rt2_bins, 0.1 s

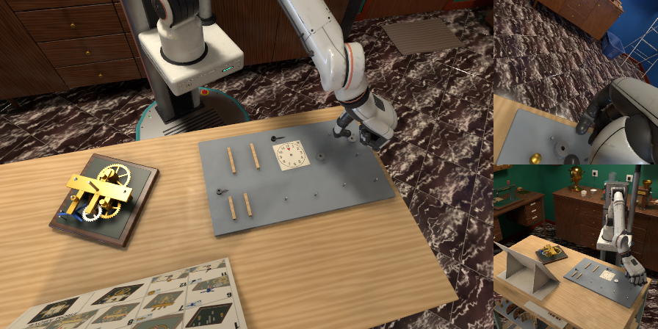R 691 225 41, 1 0 -100, 60 80 0, 19, tips 24 38 155, 24 95 157, 9 62 105, -14 58 94, -30 55 84. Base. Camera 870 -300 661, -38 30 -87, 55 83 5

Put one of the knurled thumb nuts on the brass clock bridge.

0 127 128 127 128 128 128 220 128 128 128 128 128 128 128 128 128 128 128 128 128 128 128 128 128 128
